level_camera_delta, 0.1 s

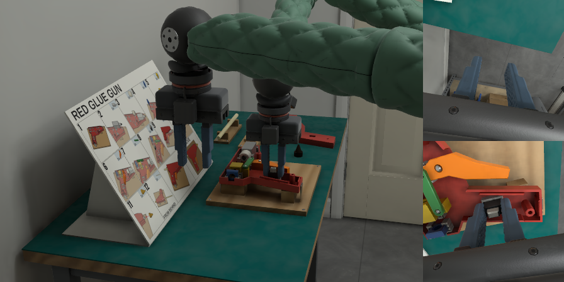R 120 523 1177, 1 100 0, 96 0 -30, 21. L -40 381 914, 0 100 0, 96 0 -28, 32. Base. Camera 594, -1 36 93, 100 3 0

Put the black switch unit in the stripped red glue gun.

R500501500499500500510 L500500500 B500500500
